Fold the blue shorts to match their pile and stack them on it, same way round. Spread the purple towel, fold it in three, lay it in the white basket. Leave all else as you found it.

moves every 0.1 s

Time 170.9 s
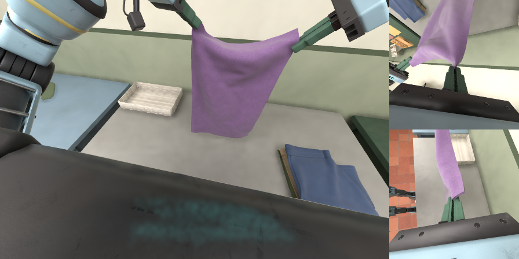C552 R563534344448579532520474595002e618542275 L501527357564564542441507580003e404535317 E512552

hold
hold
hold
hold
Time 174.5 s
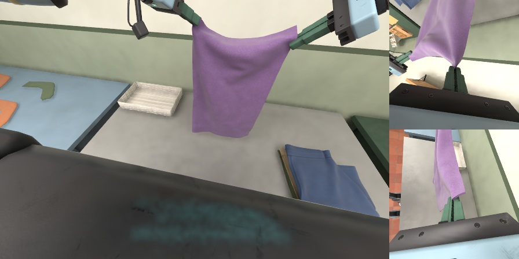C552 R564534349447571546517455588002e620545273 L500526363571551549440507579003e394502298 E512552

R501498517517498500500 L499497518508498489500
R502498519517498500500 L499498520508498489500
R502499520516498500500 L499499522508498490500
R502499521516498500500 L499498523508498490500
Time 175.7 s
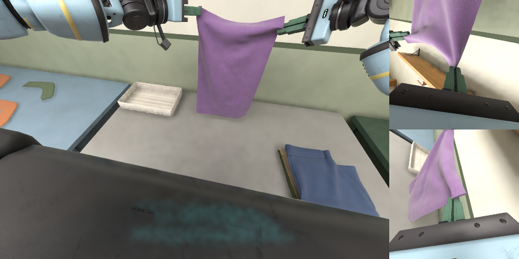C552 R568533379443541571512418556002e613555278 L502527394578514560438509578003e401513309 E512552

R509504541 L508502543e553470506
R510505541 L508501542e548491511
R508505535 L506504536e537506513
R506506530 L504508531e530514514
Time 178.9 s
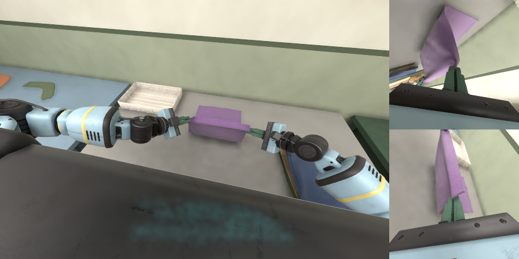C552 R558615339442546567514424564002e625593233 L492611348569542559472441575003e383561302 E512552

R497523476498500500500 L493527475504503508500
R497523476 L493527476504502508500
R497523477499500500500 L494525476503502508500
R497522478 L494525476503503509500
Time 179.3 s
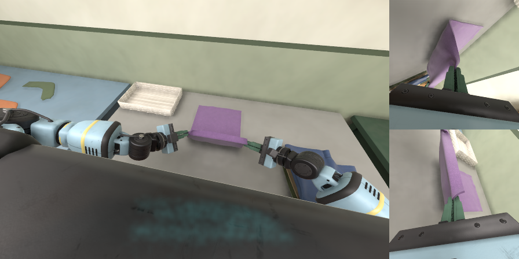C552 R556626327442547566514426565002e626594224 L490622335566547558483433573003e382566300 E512552

R498521478499501500500 L493524477504503509500
R498520478 L493524478503503508500
R497519479499500500500 L494523479503503507500
R498518480498500500500 L494522479503503507500
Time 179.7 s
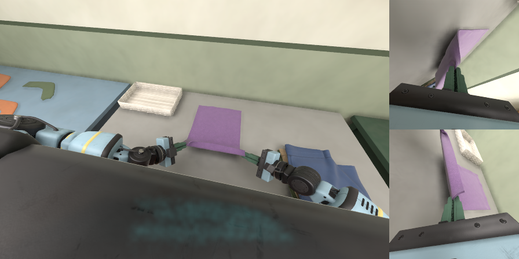C552 R554633318442548566515426566002e626596217 L488631327565550557493429570003e382570298 E512552

R498518480 L494521479503503508500
R498517481 L494519480503503507500
R499516481499500500500 L494518481502503507500
R499514482 L494518481502503507500
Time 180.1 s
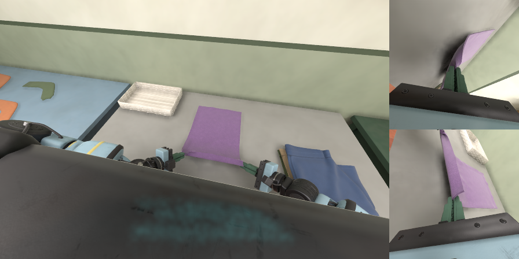C552 R552641308441549565515428568002e626596211 L485639317563554556505426567003e382574297 E512552

R499514482 L495517482502503507500
R499513483499501500500 L495516483502502506500
R499511486 L495513485502502505500
R500507492 L496509491501501504500
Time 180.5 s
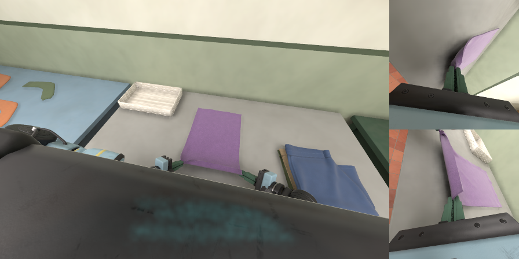C552 R550645301441549565515428568002e625597205 L484645309561557555513424564003e383578296 E512552

hold
R503501501499500499500 L499502500
L499502500500500501500
R503501501
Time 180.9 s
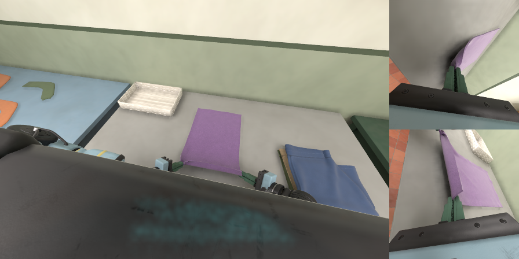C552 R550646301441550564515429569002e625597205 L484645309561557555513424564003e384579296 E512552

E498500
L498501501 E485497
E464494
E451492
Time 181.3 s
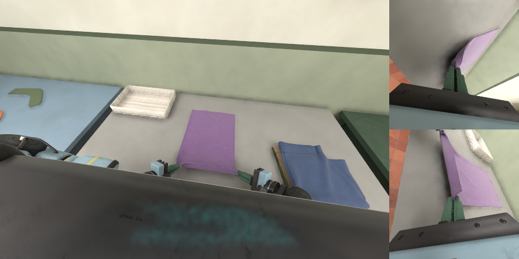C551 R546646304438550561511429569002e626597211 L479645308558557559510424564003e380579289 E509551

E456493
hold
hold
hold
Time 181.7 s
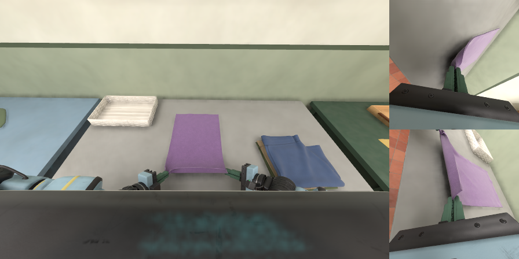C550 R535646310429550551501429570002e627597230 L468646304548557567500424565003e373579270 E500550

hold
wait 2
R502501501 L498502500
R500501499 L497504498
R499501496 L496507494500500502500
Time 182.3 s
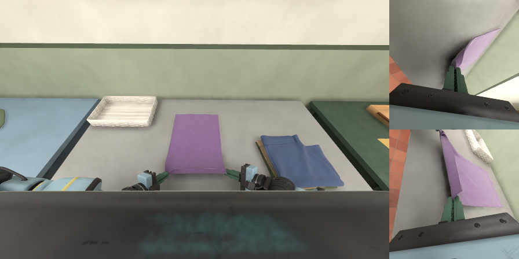C550 R534646309429550551500429570002e627598230 L468646303548557567500424565003e372579269 E500550

R498502493 L496509491500500503500
R498503492 L496510490500500503500
R500504491 L497511490
R501506491 L498511489500501502500
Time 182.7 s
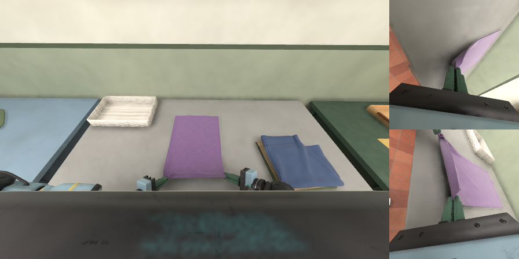C550 R533647304429550551500429570002e626599227 L467650299547558567502424565003e373582268 E500550

R501508492 L499510491
R501508494 L499509493499500502500
R502506497 L499506496
hold
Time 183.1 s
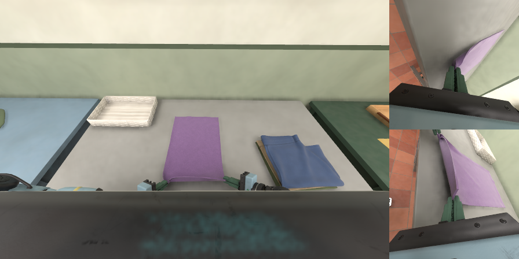C550 R533650302429549551500429570002e626599224 L467653296547559566504424565003e373584267 E500550

L498502500
hold
hold
R502501502499501500516 L499502500500500501515
hold
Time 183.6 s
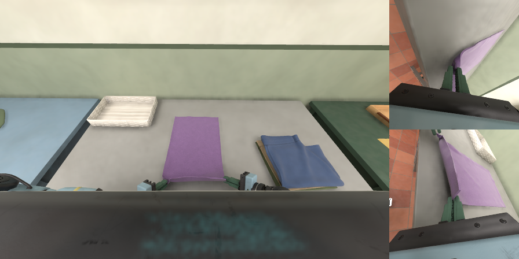C550 R533650302430550551501429571002e626599224 L466653296546559566504424565015e373584267 E500550

hold
hold
hold
hold
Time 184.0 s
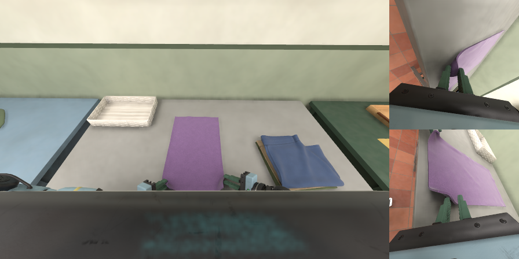C550 R533650302430550551501429571018e626599224 L466653296546559566504424565018e373584267 E500550

hold
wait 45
R501500499 L499499499
R505496496 L497495495
R509491492 L495490490
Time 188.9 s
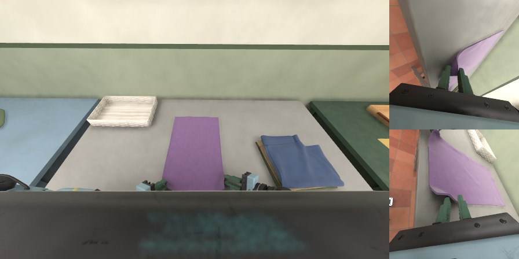C550 R535649301430550551501429571018e627598224 L466652294546559566505424565018e373583266 E500550

R511489491 L493488488
R512489491500500500506 L493488488500500499506
R511490493 L492489490
R510491495500499500504 L492490494500500500503
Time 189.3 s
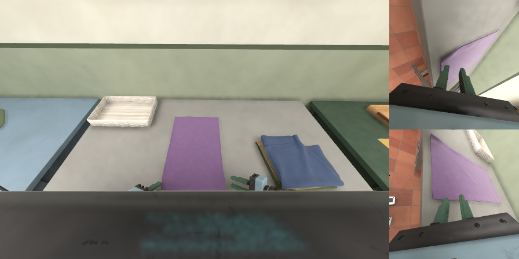C550 R539645298430550551501429571024e632591221 L463647290546559566504424565024e368580262 E500550

R508492499500500500500 L492492497499499500500e493489496
R507493501500501499500 L492493500498499499500
R507494502499501498500 L491494502497498498500
R507495503498502498504 L490495503496496497504
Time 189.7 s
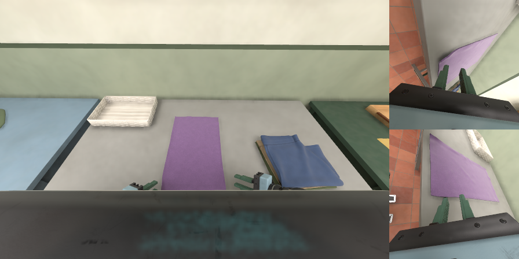C550 R543641298431552551500430572030e634587222 L458644290546560565501426568030e365575260 E500550

R507494504498503498500 L490494505494494496500
R507494505498503497500 L489495505492494495500
R507495506497503496500 L489495506491493494500
R507496506497504496500 L489496506491491494500
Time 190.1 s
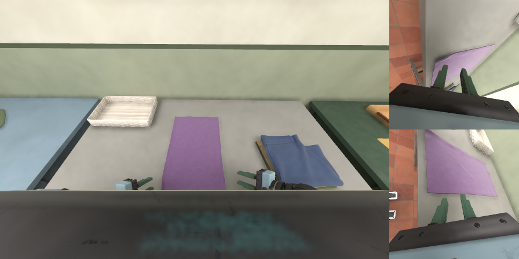C550 R546639301436557552500433574030e635586221 L454641293544565562488436575030e362570257 E500550

R507496507497504495500e496507497 L489496507490490493500
R507496508496504495503 L489496508489489492503
R506496509496505495500 L490497509488489492500
R506495510496505495500 L490496510489488492500
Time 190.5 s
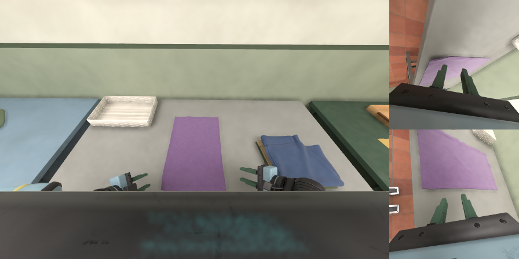C550 R549637304445564553501437578033e633588220 L449640296542570558468452581033e359565253 E500550

R506497509495504495500 L490497510489488492500
R506496508496504495500 L492497509489488492500
R506496508496504495500 L493496510491488493500
R505496508496503496504 L493496509492488493504
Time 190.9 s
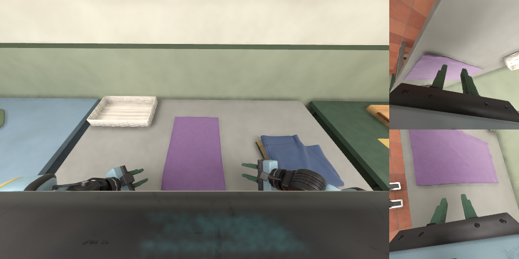C550 R551635307453572551501442582033e632591223 L446638300539574555448469580033e358562252 E500550

R504496508496502496500 L494496509493488494500
R505496507497501496500 L495496509493488495500
R505496507497501497500 L495495509494488495500
R505496508496502497500 L495495510494488495500
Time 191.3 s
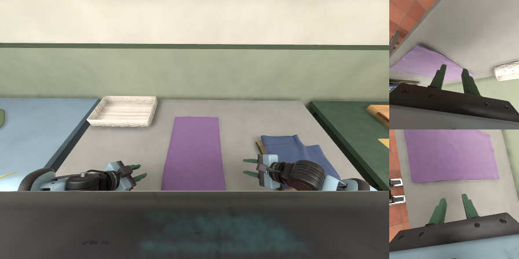C550 R553633310457576549500446584037e631592228 L443636304536576554434480572037e358560252 E500550

R504496508496502497500 L495496509494488495500
R504496508496501496503 L496495510494488495503
R505496508496501496500 L496495510493488495500
R505495508497502497500 L496495510493488495500
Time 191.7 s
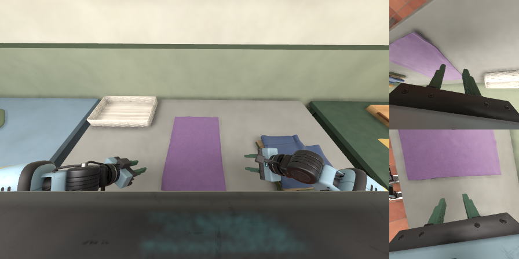C550 R556631314463581545499452588040e630593234 L441634309532579552419494558040e358559254 E500550

R504496507497502497500 L496496509493487496500
R504496507496501497500 L496496509494487496500
R504496509496501497500 L495496510494487495500e502495507
R504496509497501497503 L495496510494487495503e503495507
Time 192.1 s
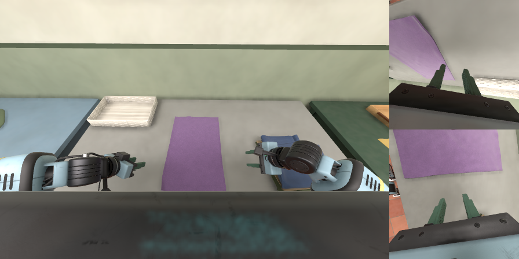C550 R557630317467585541499457590040e629594240 L439632313527582550409505541042e359558256 E500550

R504496508497501497500 L496496510493487496500
R504495508496502497500 L497496510493487496500
R504496508496502497500 L497496510494487496500
R504496508497501497500 L497496510494487496500
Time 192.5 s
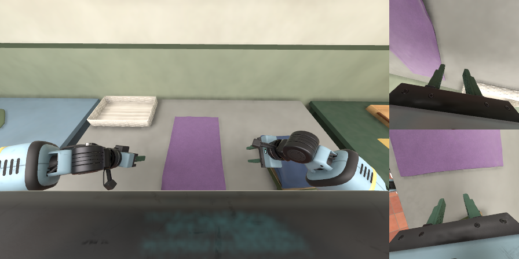C550 R559628321472589537500461592043e627594245 L438631317522586547403514521043e360557260 E500550

R503497508497501498500 L497496510494487496500
R503497508497501498503 L497496510494487496503
R503496508497501497500 L497496510494487496500
R503496508497501497504 L497497510494487497500
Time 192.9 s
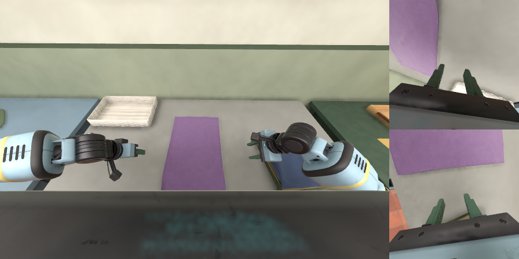C550 R560626325476591533500466594047e625595251 L436629322518589543402520500046e361557263 E500550

R503497508496501498500 L498497509494487497500
R503497507496501498500 L497497510494487497500
R502497507497501498500 L498497510494487497500
R501497508497501498500 L498497509494488497503
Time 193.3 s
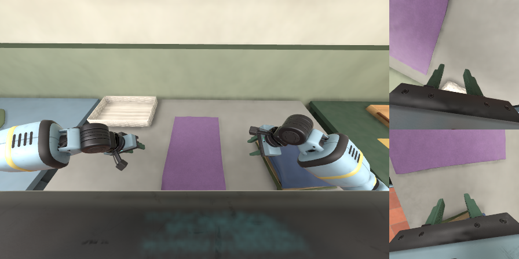C550 R561625328479594529500471596047e623595256 L435628326515592537405524479047e363556267 E500550

R502497508497501498500 L498497509495488497500
R502497507498500498500 L498497509495488498500
R502498507498500498500 L499497509495488498500
R502498507497501499500 L499497509495488498500
